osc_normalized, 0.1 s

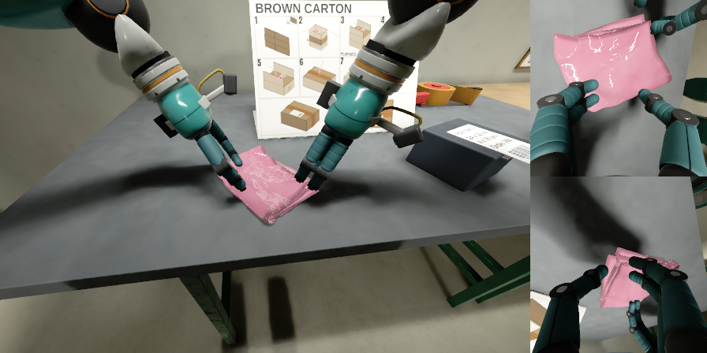R 426 -121 36, 11 27 -96, -80 60 8, 28, tips 0 -23 146, 12 22 147, -12 22 147. L 447 11 33, -9 -46 -88, -97 -18 19, 55, tips 0 37 146, 12 -36 146, -12 -36 147. Base. Head -7 40. Camera 192 -10 235, 76 -9 -65, -12 -99 0

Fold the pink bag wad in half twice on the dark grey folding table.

[-0.001, 0.002, 0.011, 0.004, -0.007, -0.049, 0.55, 0.000, 0.000, 0.000, 0.000, 0.000, 0.000, 0.000, 0.000, 0.000, 0.000, 0.000, 0.000, 0.000, 0.000, 0.000, 0.10, 0.000, 0.000, 0.000, 0.000, 0.000, 0.000, 0.000, 0.000, 0.000, 0.000, 0.000, 0.000, 0.000, 0.000]
